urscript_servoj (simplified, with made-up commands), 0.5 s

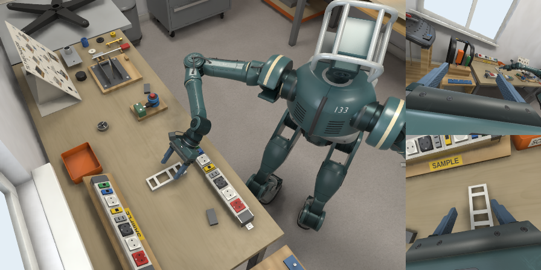R joints 74 78 -83 120 -140 66 74, 506 -392 826, 67 -24 -70, -34 -94 -1, 78. L joints -7 48 61 109 -58 83 -30, 352 438 1036, 71 -70 -7, -69 -71 15, 110. Torso joints 248. Base. Camera 993 108 1893, -51 -36 -78, -56 83 -2
right: servoj([1.2981, 1.3607, -1.4433, 2.0934, -2.4404, 1.1557, 1.2848])
right: rq_move(74)
left: servoj([-0.1261, 0.8387, 1.0694, 1.8986, -1.0146, 1.4512, -0.5158])
left: rq_move(0)
set_torso([0.248])
set_base([0.000, 0.000, 0.0000])

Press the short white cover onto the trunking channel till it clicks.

right: servoj([1.2280, 1.3192, -1.4688, 2.0234, -2.5394, 1.1458, 1.3911])
set_base([0.000, 0.000, 0.0006])
